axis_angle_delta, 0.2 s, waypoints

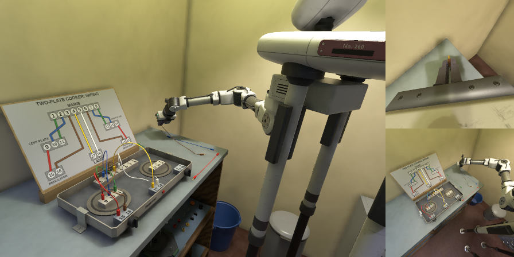R 950 145 69, 69 2 -73, 1 -100 -2, 7. Base. Camera -227 710 539, 77 -53 -35, -54 -84 9

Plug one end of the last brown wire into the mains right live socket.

position: -2.0 0.4 4.5; rotation: 0.34 0.85 -0.41 6.0; gripper: 0.0
base: 0.0 0.0 0.0
